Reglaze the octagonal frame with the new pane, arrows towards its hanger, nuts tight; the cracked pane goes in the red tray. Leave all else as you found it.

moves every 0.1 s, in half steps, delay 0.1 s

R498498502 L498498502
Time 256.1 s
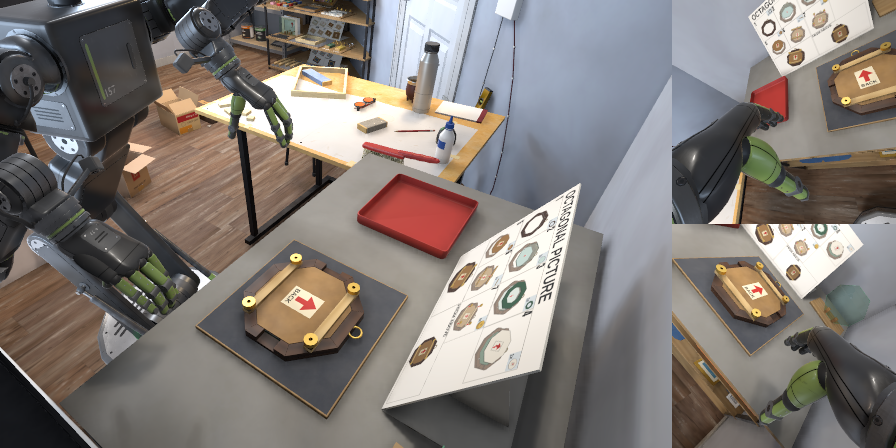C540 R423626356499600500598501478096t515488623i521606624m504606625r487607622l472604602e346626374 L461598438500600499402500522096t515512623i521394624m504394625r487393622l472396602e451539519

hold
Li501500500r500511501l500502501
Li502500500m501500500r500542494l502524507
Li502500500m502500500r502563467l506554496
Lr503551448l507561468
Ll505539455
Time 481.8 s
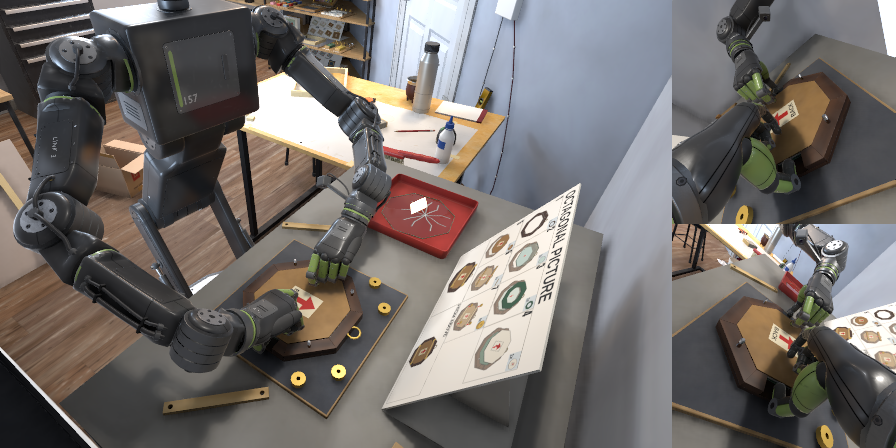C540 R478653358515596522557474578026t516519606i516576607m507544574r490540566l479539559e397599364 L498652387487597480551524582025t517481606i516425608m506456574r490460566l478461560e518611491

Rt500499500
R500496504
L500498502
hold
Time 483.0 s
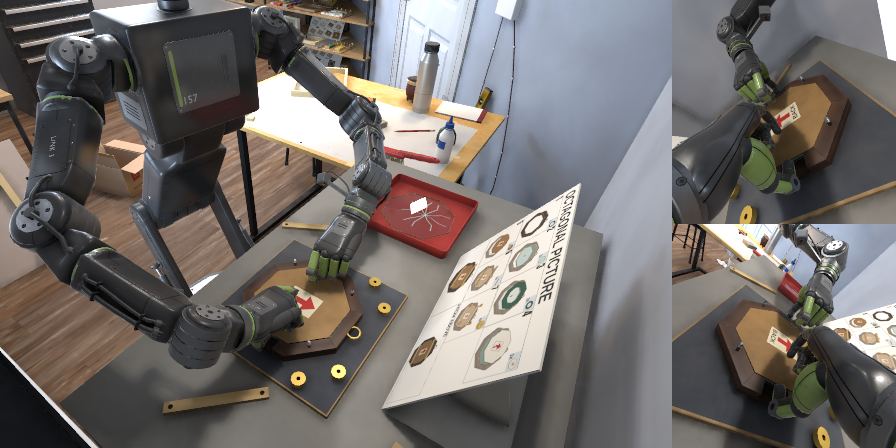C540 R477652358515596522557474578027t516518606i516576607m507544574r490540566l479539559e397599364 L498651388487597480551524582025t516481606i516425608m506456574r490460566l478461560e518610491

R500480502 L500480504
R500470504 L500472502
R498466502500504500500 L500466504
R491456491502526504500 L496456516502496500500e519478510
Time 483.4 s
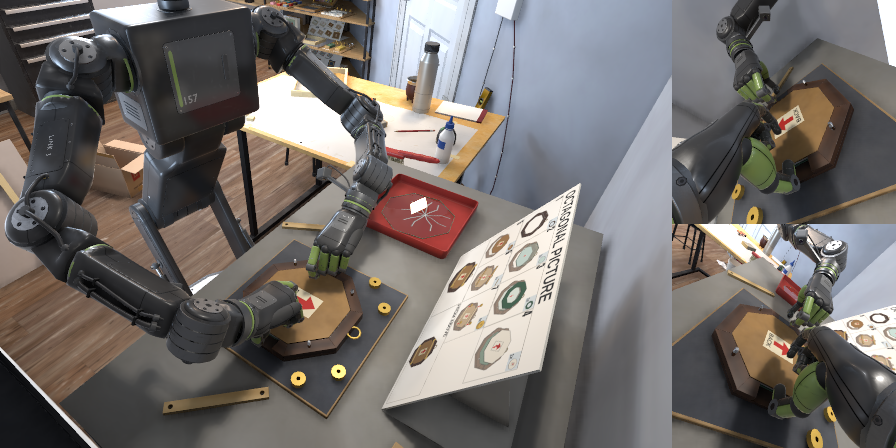C540 R478648358515596522557474578027t516518606i516576607m507544574r490540566l479539559e396598363 L498647388487597480551524582025t516481606i516425608m506456574r490460566l478461560e519609491

R482452478501552508500e426478482 L495454532504490498500
R471472469501574510500e401478485 L490472553508484497500
R468494464503586512500e400478493 L488492571510480497500
R470506465503586510500 L488506573510480497500
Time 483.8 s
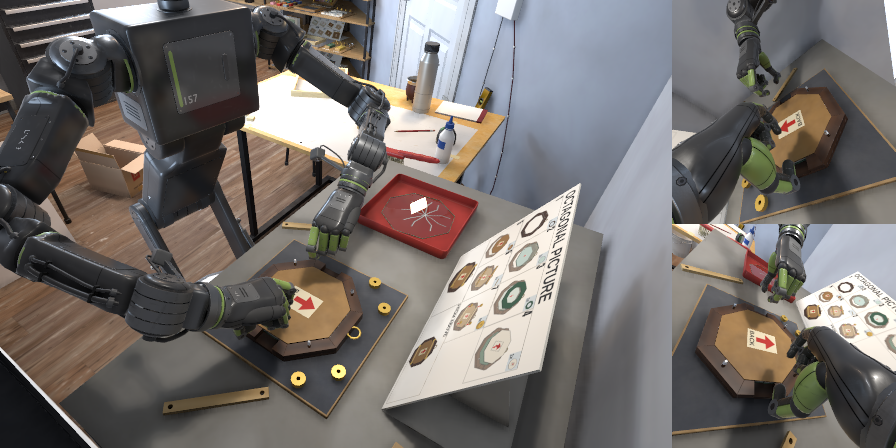C540 R473642352516597516585478547027t516518606i516576607m507544574r490540566l479539559e381594360 L498640396491598483544520588025t516481606i516425608m506456574r490460566l478461560e524605497

R475504467503582510500 L491506567508482497500
R477504469503576510500 L491506563508482499500
R479502470503570508500e466484502 L492508559510482499500
R479504472503570508500e477508508 L492506557510484497500
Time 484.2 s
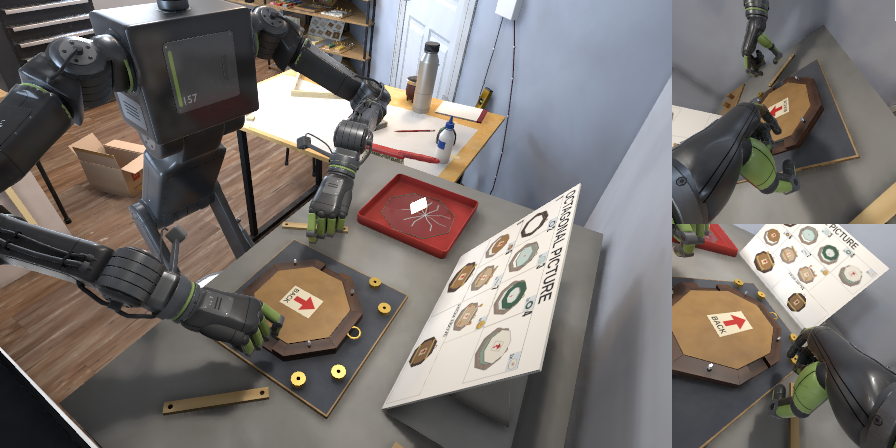C540 R468643344515599508599485492027t516518606i516576607m507544574r490540566l479539559e365588360 L496642410495599488531513594025t516481606i516425608m506456574r490460566l478461560e526605510

R477504471503574510500e488536515 L489506561510484497500
R474504465501582512500e502552518 L489506567510480497500
R472506459500590514500e521550514 L490510571510478497500
R472506457502596514500e540538506 L490512573510480497500
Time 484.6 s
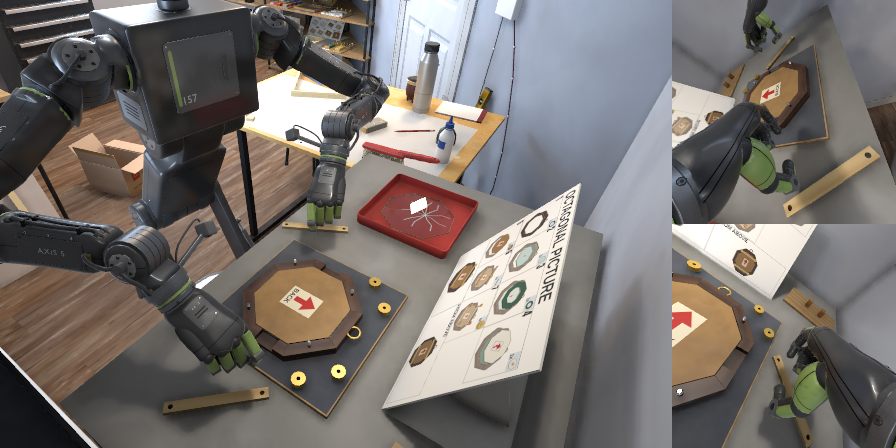C540 R462644337510599502580493440027t516518606i516576607m507544574r490540566l479539559e362594363 L494643423499600494518506598025t516481606i516425608m506456574r490460566l478461560e526605519

R472512457502594514500 L491522563508484497500
R472522459502590514500 L493534544506488499500
R479534470501570512500 L495540526504492498500
R488544485501538508500 L499534510
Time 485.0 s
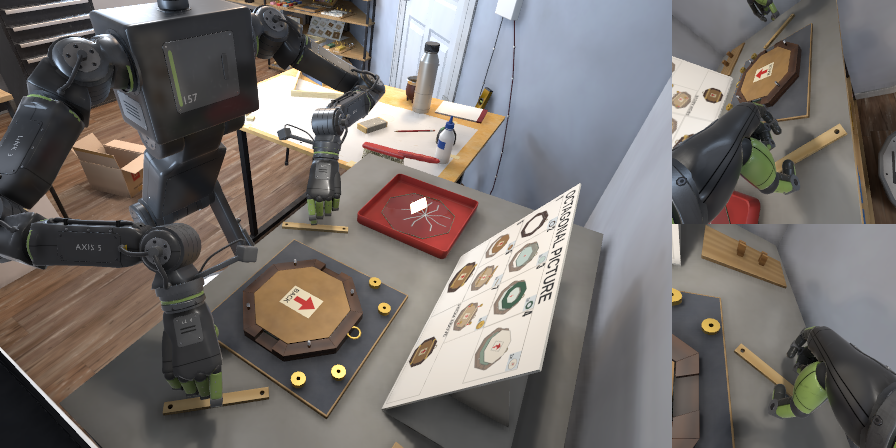C540 R456648328502600500527500404027t516518606i516576607m507544574r490540566l479539559e371601364 L493649435501600500506500600025t516481606i516425608m506456574r490460566l478461560e524606529

R494542495 L500522504502500500500
R496522502 L498508502
L498500502
hold
